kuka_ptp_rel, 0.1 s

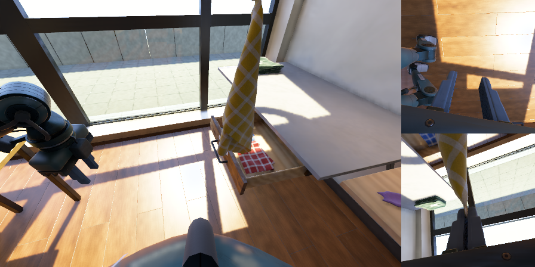R joints 125 31 -76 93 -98 94 -124, 509 -109 1351, 74 7 -67, -10 100 0, 2. L joints 66 73 -58 130 -91 100 144, 347 292 998, 5 0 -100, 100 0 5, 34. Torso joints 403. Base. Head 0 41. Camera 113 0 1339, 75 0 -66, 0 -100 0

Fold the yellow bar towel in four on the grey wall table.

R: PTP_REL {A1 -0.13, A2 -0.07, A3 -0.08, A4 -0.22, A5 -0.07, A6 -0.12, A7 -0.15}
R: GRIP(3.1)
L: PTP_REL {A1 -0.02, A2 -0.18, A3 -0.07, A4 -0.26, A5 -0.09, A6 0.04, A7 -0.10}
SET_base({forward 26.2, left 6.8, turn_left -0.80})
